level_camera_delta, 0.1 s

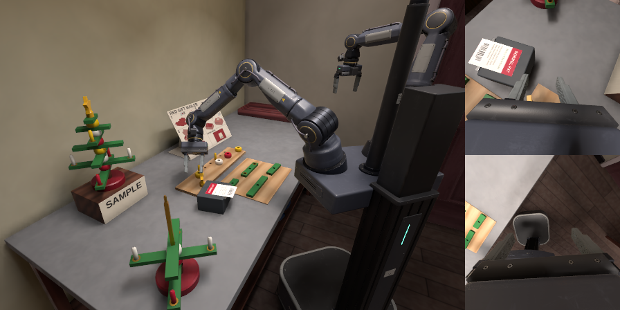R 571 280 1267, 0 100 0, 96 0 28, 110. L -171 528 901, -2 76 -65, -100 0 3, 53. Base. Camera 656, -1 45 89, 100 1 0

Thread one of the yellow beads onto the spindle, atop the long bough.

R500500500500500500500 L500509554498504500500 B500500500
